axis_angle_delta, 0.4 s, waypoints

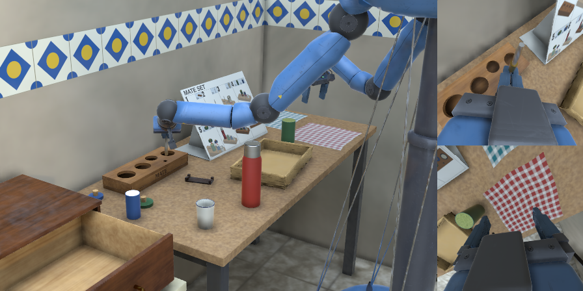R 603 -260 179, 17 -1 -99, -5 -100 0, 94. L 654 476 164, 66 -40 -63, -54 -84 -3, 7. Base. Camera -965 1555 866, 72 -59 -36, -63 -77 0

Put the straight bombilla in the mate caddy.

right position: 0.0 0.0 0.0
left position: 1.5 -0.4 -1.9; rotation: -0.43 -0.33 0.84 8.7; gripper: 0.0
base: 0.0 0.0 0.0
